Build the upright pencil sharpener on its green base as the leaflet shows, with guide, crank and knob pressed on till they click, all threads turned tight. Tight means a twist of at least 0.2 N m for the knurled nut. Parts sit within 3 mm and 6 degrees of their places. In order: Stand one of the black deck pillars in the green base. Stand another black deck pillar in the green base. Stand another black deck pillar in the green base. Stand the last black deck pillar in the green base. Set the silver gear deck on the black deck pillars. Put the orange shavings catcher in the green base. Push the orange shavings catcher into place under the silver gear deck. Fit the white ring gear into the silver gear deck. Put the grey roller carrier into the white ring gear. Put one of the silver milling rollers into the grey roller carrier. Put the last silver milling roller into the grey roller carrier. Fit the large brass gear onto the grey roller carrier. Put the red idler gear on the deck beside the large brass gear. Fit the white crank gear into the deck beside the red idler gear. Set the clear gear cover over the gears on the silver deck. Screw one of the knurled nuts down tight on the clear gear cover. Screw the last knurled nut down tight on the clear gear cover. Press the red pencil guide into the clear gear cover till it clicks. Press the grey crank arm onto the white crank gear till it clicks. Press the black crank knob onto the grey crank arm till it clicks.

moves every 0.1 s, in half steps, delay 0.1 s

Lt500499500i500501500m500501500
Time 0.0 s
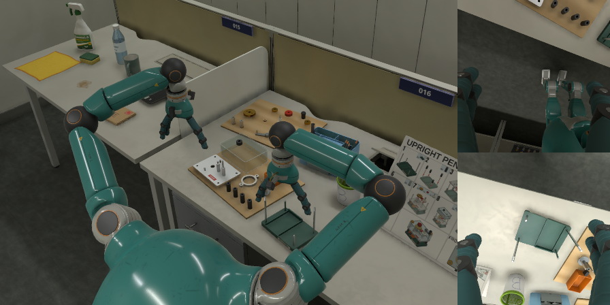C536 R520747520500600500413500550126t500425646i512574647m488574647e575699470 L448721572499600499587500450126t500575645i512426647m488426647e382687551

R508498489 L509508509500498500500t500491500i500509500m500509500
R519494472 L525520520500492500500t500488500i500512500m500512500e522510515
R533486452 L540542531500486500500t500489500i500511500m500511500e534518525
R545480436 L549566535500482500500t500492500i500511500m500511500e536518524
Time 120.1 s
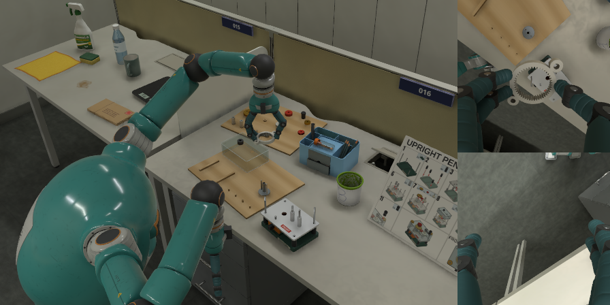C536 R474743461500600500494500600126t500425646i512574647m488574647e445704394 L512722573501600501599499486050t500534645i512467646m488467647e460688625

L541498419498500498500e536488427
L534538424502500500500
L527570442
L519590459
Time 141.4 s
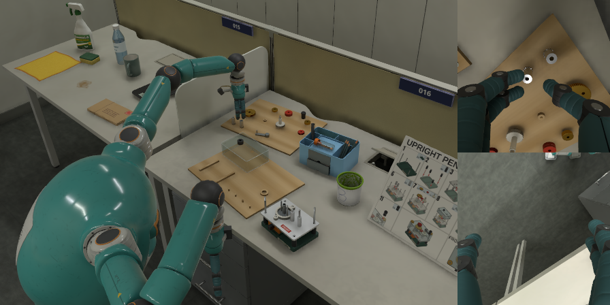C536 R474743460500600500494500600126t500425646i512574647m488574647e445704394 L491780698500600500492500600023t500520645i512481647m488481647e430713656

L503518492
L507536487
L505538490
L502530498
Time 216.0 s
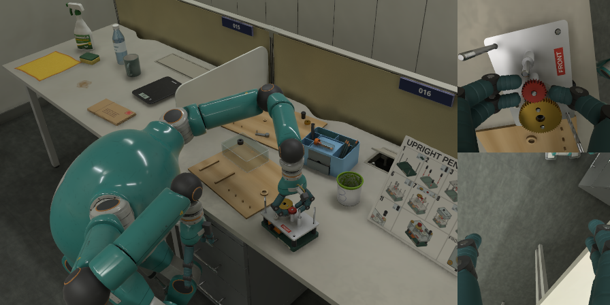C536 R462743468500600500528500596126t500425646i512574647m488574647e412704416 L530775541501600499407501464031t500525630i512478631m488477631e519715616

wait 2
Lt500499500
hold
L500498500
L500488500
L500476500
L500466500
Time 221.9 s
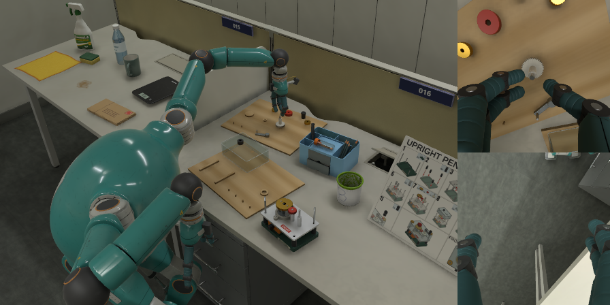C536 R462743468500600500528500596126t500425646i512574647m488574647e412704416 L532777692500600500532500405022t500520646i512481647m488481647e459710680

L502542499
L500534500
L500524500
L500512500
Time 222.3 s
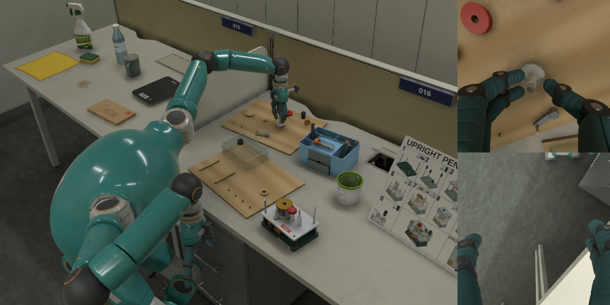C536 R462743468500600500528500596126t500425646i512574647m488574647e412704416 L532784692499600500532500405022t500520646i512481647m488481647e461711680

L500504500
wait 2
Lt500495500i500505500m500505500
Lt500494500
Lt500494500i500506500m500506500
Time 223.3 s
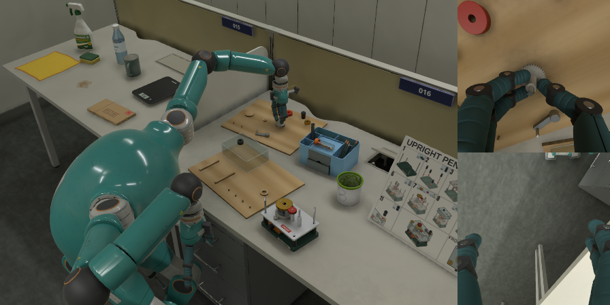C536 R462743468500600500528500596126t500425646i512574647m488574647e412704416 L532786692499600500532500405008t500513646i512488647m488488647e461711680

Lt500497499i500502499m500502499
Lt500494497i500504498m500504498
Lt500494496i500504497m500505497
L500500500t500492497i500506498m500507498
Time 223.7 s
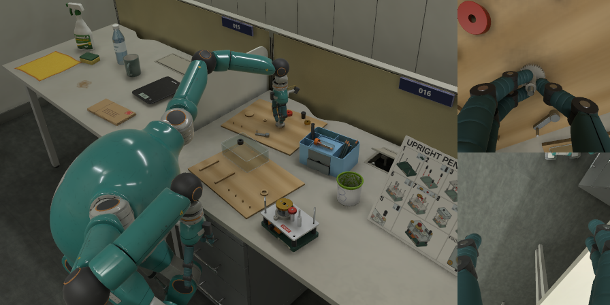C536 R462743468500600500528500596126t500425646i512574647m488574647e412704416 L532786692499600500532500405002t500510646i512491647m488491647e461711680

L500494500m500507497
L500486500i500504499
L500478500
L500474500
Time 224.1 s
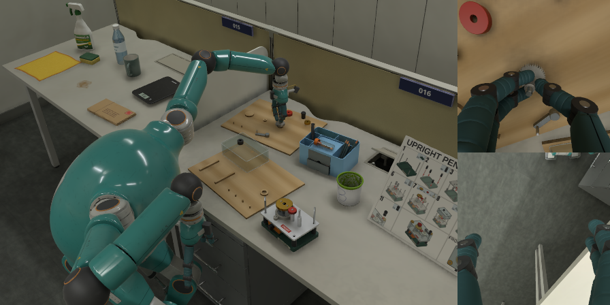C536 R462743468500600500528500596126t500425646i512574647m488574647e412704416 L532784692499600500532500405000t500509646i512493647m488491647e461711680

L500482500
hold
hold
hold
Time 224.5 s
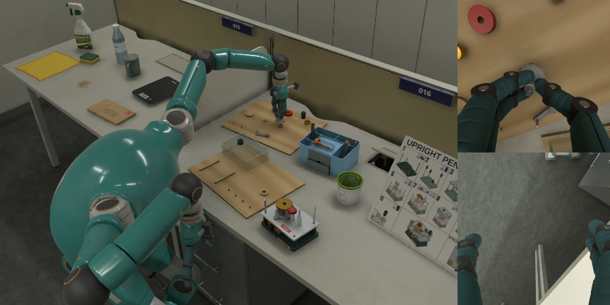C536 R462743468500600500528500596126t500425646i512574647m488574647e412704416 L532781692499600500532500405000t500509646i512493647m488491647e460710680

L502488477500502500500
L501474450500506500500
L500466425500514500500
L500464409500522500500e494502502
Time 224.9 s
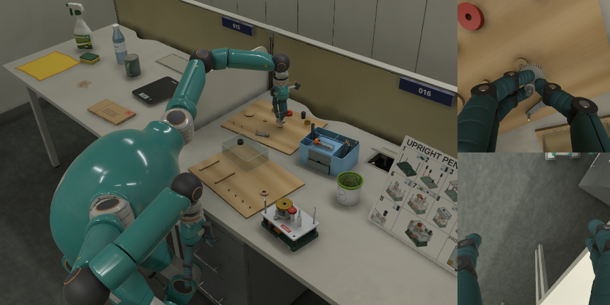C536 R462743468500600500528500596126t500425646i512574647m488574647e412704416 L532777685499600500529500404000t500509646i512493647m488491647e459710680

L502464402500526500500e504506501
L501466400500528500500
L500470396501530502500
L500472396499530502500
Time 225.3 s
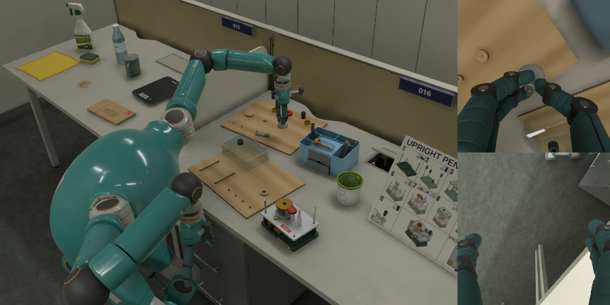C536 R462743468500600500528500596126t500425646i512574647m488574647e412704416 L532770664499600501509501400000t500509646i512493647m488491647e460710680

L502472396498530501500
L503472398500530500500
L500474396501530502500
L500476396501530502500
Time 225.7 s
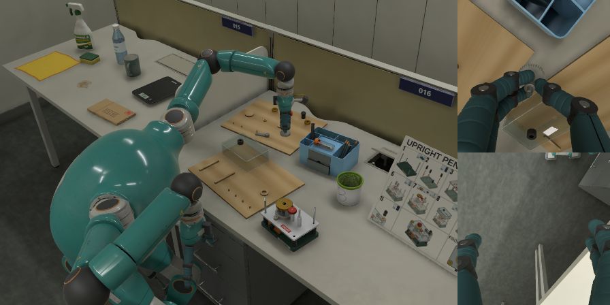C536 R462743468500600500528500596126t500425646i512574647m488574647e412704416 L533763641499600502486502401000t500509646i512493647m488491647e467709678

L500478396500532500500
L500478396498532501500
L500478394498530501500
L500480394500530500500e564492453
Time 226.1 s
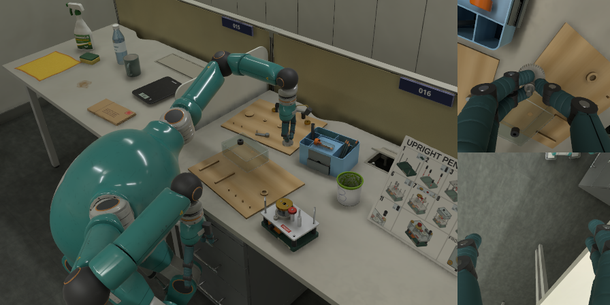C536 R462743468500600500528500596126t500425646i512574647m488574647e412704416 L533759622499600502466502406000t500509646i512493647m488491647e480709671

L500482394500532500500
L500480396500532500500
L500484396500530500500
L500486394500530500500
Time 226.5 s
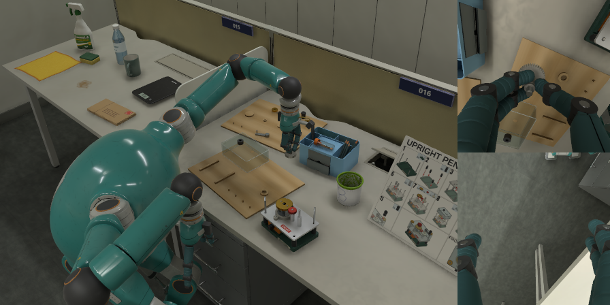C536 R462743468500600500528500596126t500425646i512574647m488574647e412704416 L533754596500600503443503418000t500509646i512493647m488491647e494708660

L500488394500532500500
L500490394500532500500e550488418
L500492394500530500500e543486416
L500494394499530498500
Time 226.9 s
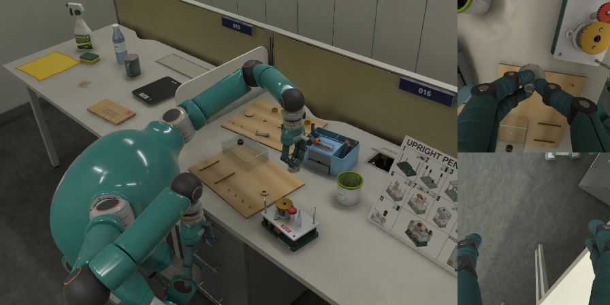C536 R462743468500600500528500596126t500425646i512574647m488574647e412704416 L533752576500600504427503432000t500509646i512493647m488491647e507706643

L502498394499532498500
L500502394500532500500
L500510396499528498500
L501518404499524498500i500502499
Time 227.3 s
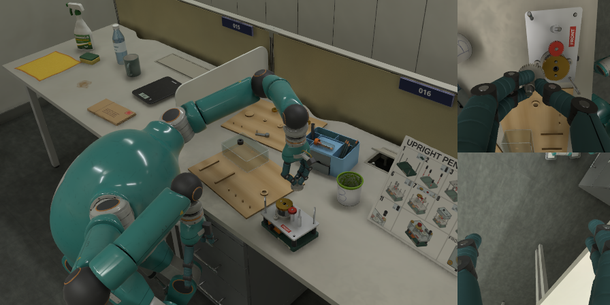C536 R462743468500600500528500596126t500425646i512574647m488574647e412704416 L533752550502600504412503453000t500509646i512493647m488491647e515705622

L500522423499518498500e510508431
L499524444e504504453
L500514471498502501500t500495497
Lt500495498i500502500m500506498
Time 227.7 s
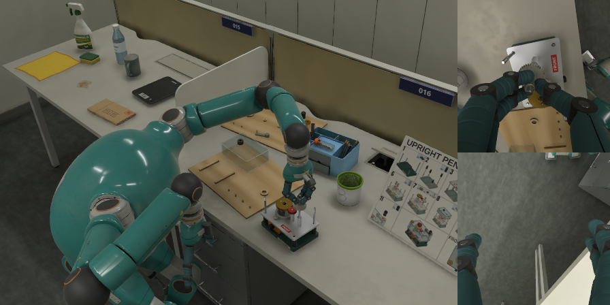C536 R462743468500600500528500596126t500425646i512574647m488574647e412704416 L533756535503600504407504463000t500508646i512492647m488491647e517707606

hold
L500500500499500498500t500495498m500507497
Li500502499
hold
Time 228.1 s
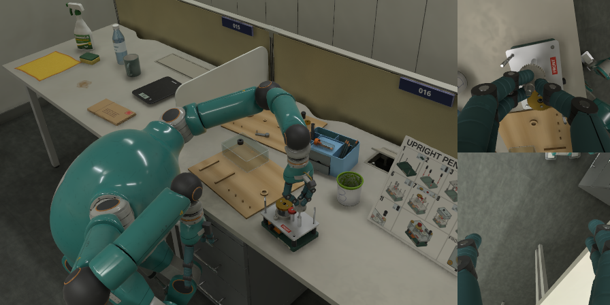C536 R462743468500600500528500596126t500425646i512574647m488574647e412704416 L533757535503600503407504463000t500509646i512492647m488491647e517707605

hold
L498502501499500496500
L496502499498500492500
L498504499
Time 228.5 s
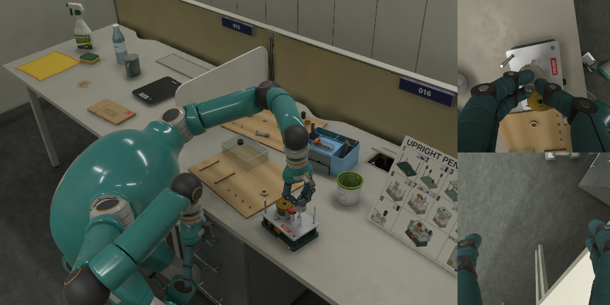C536 R462743468500600500528500596126t500425646i512574647m488574647e412704416 L533757534505600503407506463000t500509646i512492647m488491647e517707606

L500504500
L500504500
L500504500
L500504500
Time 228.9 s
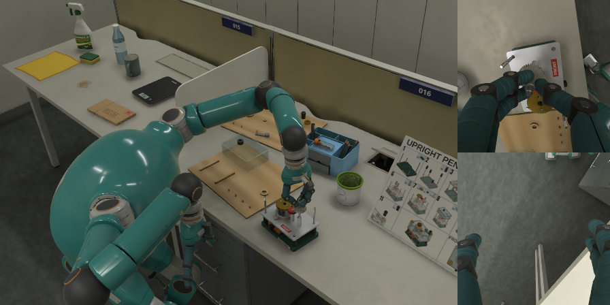C536 R462743468500600500528500596126t500425646i512574647m488574647e412704416 L533758534506600502407507463000t500509646i512492647m488491647e517707606

L500504500
L500504500
L500506500
L500506500
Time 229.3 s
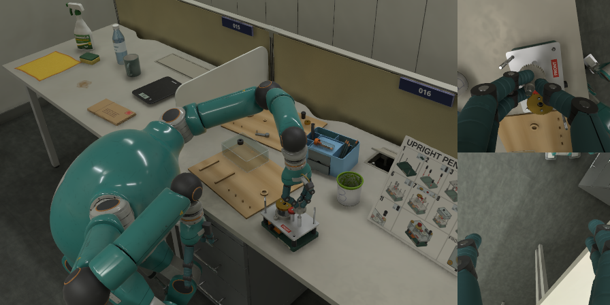C536 R462743468500600500528500596126t500425646i512574647m488574647e412704416 L533758534506600502407507463000t500509646i512492647m488491647e517708606

L500506500
hold
hold
hold
L500518500
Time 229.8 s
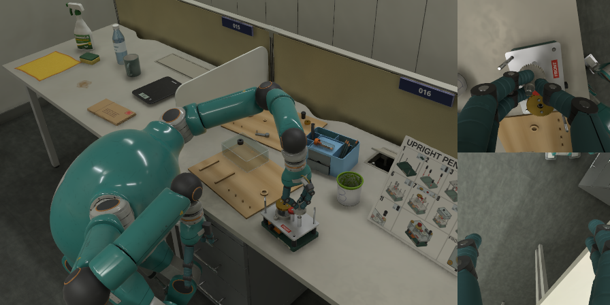C536 R462743468500600500528500596126t500425646i512574647m488574647e412704416 L533759534506600503407507463000t500509646i512492647m488491647e518708606

L500534500
L500532500
L500520500
L497510503
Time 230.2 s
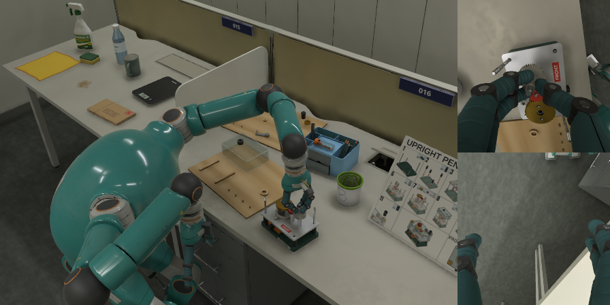C536 R462743468500600500528500596126t500425646i512574647m488574647e412704416 L533765534506600503407507463000t500509646i512492647m488491647e518711607

L495504505
hold
L499500502
Li500503499
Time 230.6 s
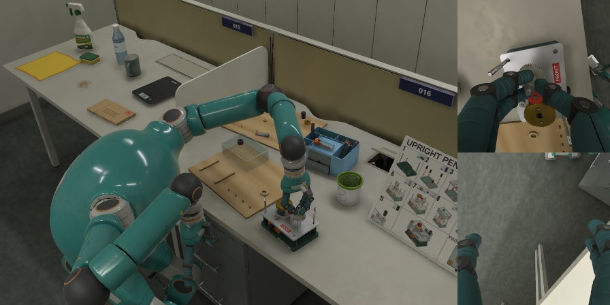C536 R462743468500600500528500596126t500425646i512574647m488574647e412704416 L533766535507600502407507463000t500509646i512492647m488491647e518711607

Lt500494497i500504498m500507497
Lt500495498i500503499m500506498
Lt500499500i500501500m500502500
Lt500501500i500499500m500499500
Lt500502500i500498500m500498500
